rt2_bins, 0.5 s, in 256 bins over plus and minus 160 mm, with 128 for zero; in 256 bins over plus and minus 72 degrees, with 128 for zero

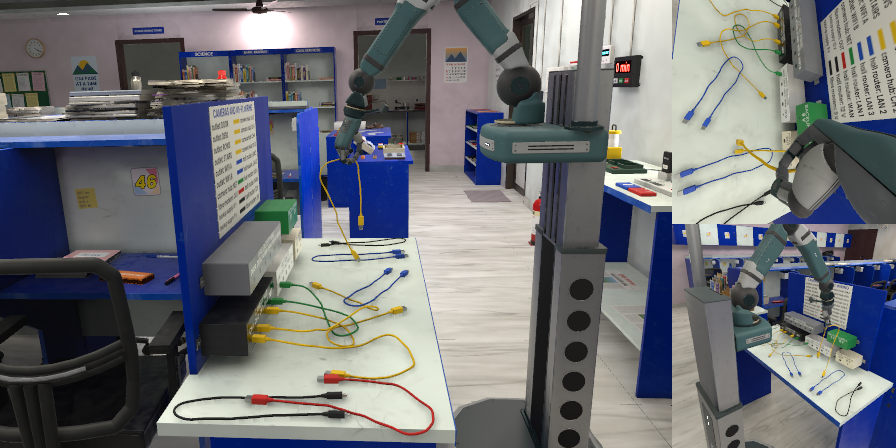R 513 -87 322, -20 -46 -86, 70 54 -46, 0, tips 18 39 107, 19 51 108, 7 45 63. Base. Camera 421 1571 546, 9 -97 -24, -100 -8 -3

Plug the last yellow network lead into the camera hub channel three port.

0 137 144 164 142 142 48 255 128 128 128 128 128 128 128 128 128 128 128 128
